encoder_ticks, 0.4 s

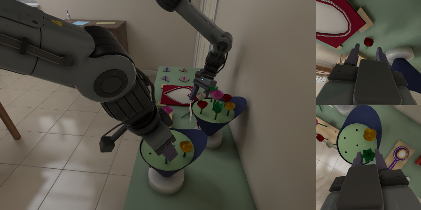R joints 74 33 -112 92 -34 -11 80, 496 -78 212, 20 38 -90, 88 -47 0, 39. L joints 51 26 -88 17 -67 21 140, 447 378 72, -18 -33 -93, 88 -48 0, 51. Torso joints 645. Base. Camera 620 -358 559, -38 72 -58, 88 47 0
2892,2422,773,3096,1667,1921,2959,39,2633,2348,1048,2246,1290,2289,3642,51,645,0,0,2048

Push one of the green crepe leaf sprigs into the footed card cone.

2888,2421,773,3092,1670,1921,2956,50,2633,2349,1050,2246,1289,2288,3642,51,645,0,0,2048
